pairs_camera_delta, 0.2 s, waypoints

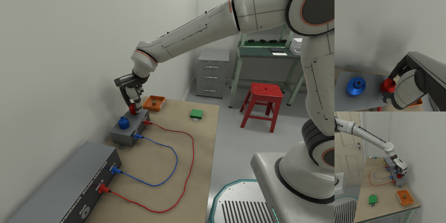R -158 -18 737, 6 80 60, -67 -41 62, 22, tips 20 37 176, 21 97 178, 9 64 89, -15 61 79, -31 59 72. Base. Camera 521, -6 -80 -59

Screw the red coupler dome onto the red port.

position x=+4 y=-1 z=-5 rotation rx=+0.3 ry=+1.1 rz=+0.2 grip=+1 thumb thumb_x=+0 thumb_y=-1 thumb_z=+0 index index_x=+0 index_y=+1 index_z=+0 middle middle_x=+0 middle_y=+0 middle_z=+0 ring ring_x=+0 ring_y=+1 ring_z=+0 little little_x=+1 little_y=+0 little_z=+0 | base forward=+0 left=+0 turn_left=+0.0
